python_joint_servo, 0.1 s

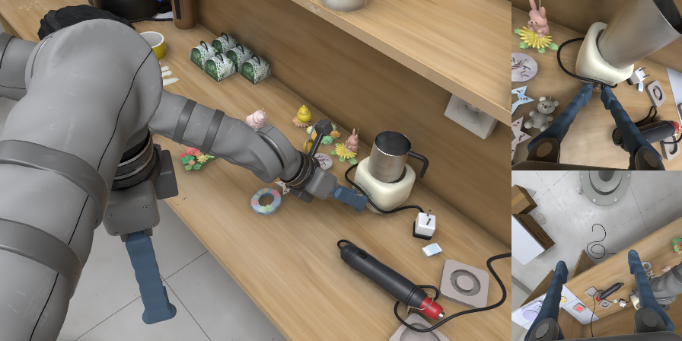R joints 102 38 -90 110 -117 114 -150, 472 -136 305, 0 0 -100, -7 100 0, 124. L joints 65 -3 -77 20 43 -35 -97, 852 87 30, 74 -2 -68, 30 -89 35, 19. Camera 528 -432 767, 15 65 -75, 98 -22 1
right.servo_j([1.776, 0.665, -1.576, 1.918, -2.036, 1.995, -2.611])
right.gripper.move(0.124)
left.servo_j([1.131, -0.052, -1.345, 0.353, 0.750, -0.617, -1.688])
left.gripper.move(0.019)

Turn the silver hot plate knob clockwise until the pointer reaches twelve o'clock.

left.servo_j([1.130, -0.051, -1.345, 0.354, 0.749, -0.618, -1.687])
left.gripper.move(0.029)
